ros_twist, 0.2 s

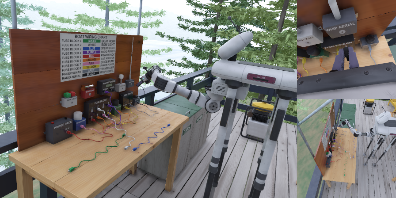R 918 -170 253, 71 -1 -71, -1 -100 0, 13. Base. Camera -51 1485 732, 44 -85 -30, -87 -49 11

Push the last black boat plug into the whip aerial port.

twist: {linear: {x: 0.049, y: -0.008, z: -0.021}, angular: {x: -0.01, y: 0.00, z: -0.02}}
gripper: {position: 0.000}
cmd_vel: {linear: {x: 0.000, y: 0.000}, angular: {z: 0.00}}
